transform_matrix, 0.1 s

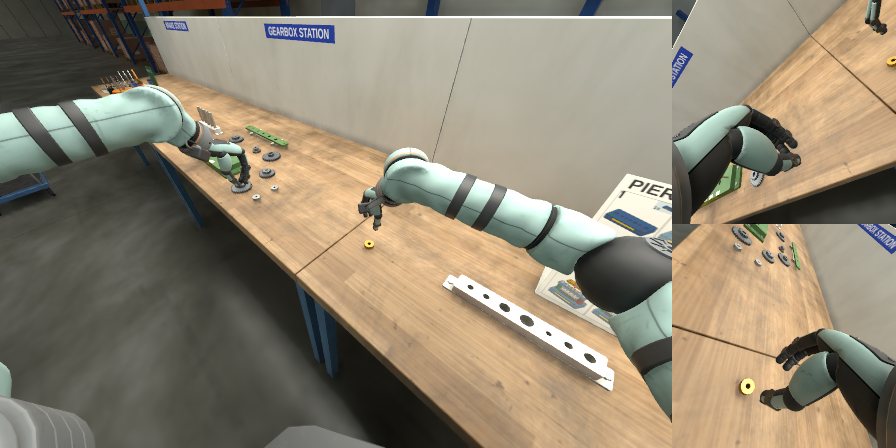R 582 53 125, -1 -1 -100, 87 48 -1, 37, tips 13 14 105, 20 64 105, 5 64 105. L 543 363 223, 0 0 -100, -97 26 0, 5, tips 13 -30 105, 20 -48 105, 5 -48 105. Base. Camera 143 23 517, 70 20 -68, 24 -97 -3
right matrix: -0.485 0.875 -0.007 0.582 0.875 0.485 -0.007 0.053 -0.003 -0.010 -1.000 0.125; gripper: 0.037; thumb: 0.013 0.014 0.105; index: 0.020 0.064 0.105; middle: 0.005 0.064 0.105
left matrix: -0.256 -0.967 0.001 0.543 -0.967 0.256 0.001 0.363 -0.002 -0.001 -1.000 0.223; gripper: 0.005; thumb: 0.013 -0.030 0.105; index: 0.020 -0.048 0.105; middle: 0.005 -0.048 0.105
base: 0.000 0.000 0.000

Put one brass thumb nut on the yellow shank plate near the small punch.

right matrix: -0.467 0.884 0.000 0.598 0.884 0.467 0.000 0.056 0.000 0.000 -1.000 0.081; middle: 0.005 0.065 0.106
left matrix: -0.256 -0.967 0.001 0.543 -0.967 0.256 0.000 0.363 -0.001 -0.001 -1.000 0.223; index: 0.020 -0.049 0.106; middle: 0.005 -0.048 0.106
